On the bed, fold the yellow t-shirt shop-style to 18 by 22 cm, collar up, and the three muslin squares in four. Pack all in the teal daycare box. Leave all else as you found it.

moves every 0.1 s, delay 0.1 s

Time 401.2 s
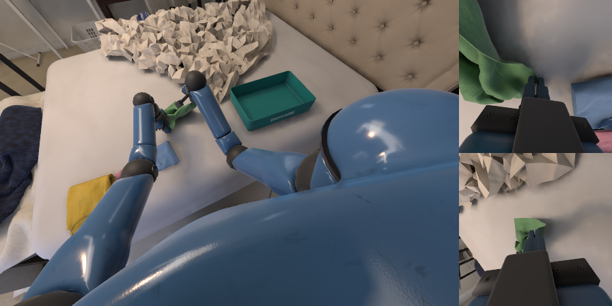C561 R454639403474582551578549462002e509634316 L416672378506599510505510401008e429616294

L500503503501500500497
L500503503
L500503503501500500495
L500503503500500500495
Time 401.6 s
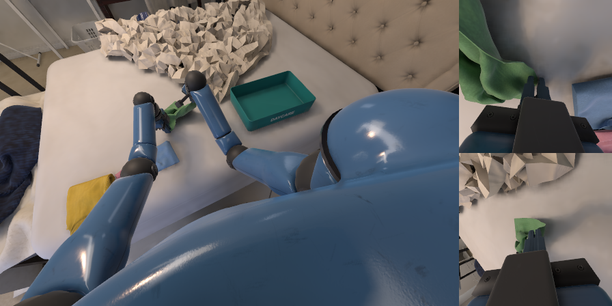C561 R454639403474582551578549462002e509634316 L416672378506599511505510401010e429615294

L500503503
hold
L500504501
hold
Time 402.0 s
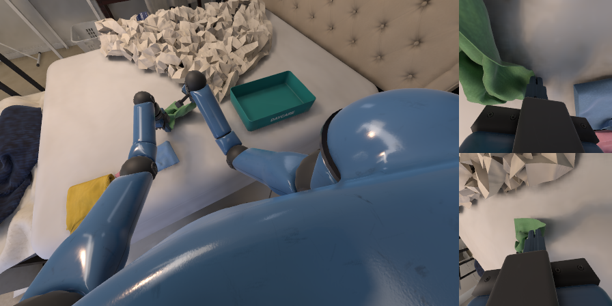C561 R454639402474582551578549462002e509634316 L416672379506599510505510401001e429614295

hold
hold
L500503500
hold
hold
